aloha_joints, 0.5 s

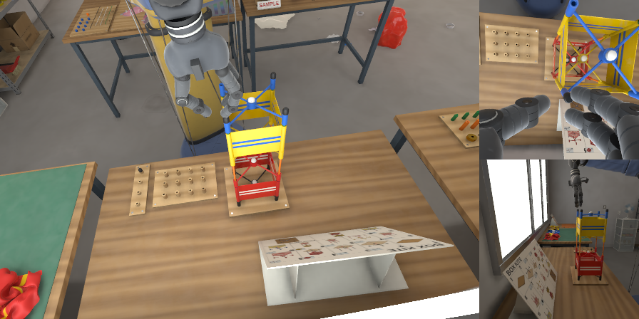R joints 113 45 -113 106 -73 20 85, 746 -245 492, -4 14 -99, 42 90 11, 21, tips 0 -23 176, 15 23 178, -15 18 177. Torso joints 881. Base. Camera 1150 -403 869, -54 27 -80, 52 85 -7
[1.974, 0.781, -1.979, 1.853, -1.275, 0.341, 1.492, 0.14, 0.000, -0.023, 0.176, 0.015, 0.023, 0.178, -0.015, 0.018, 0.177, 0.881, 0.000, 0.000, 0.000]

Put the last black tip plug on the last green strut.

[2.011, 0.932, -2.085, 2.041, -1.231, 0.255, 1.508, 0.14, 0.000, -0.023, 0.176, 0.015, 0.022, 0.178, -0.015, 0.020, 0.178, 0.881, 0.000, 0.000, 0.001]
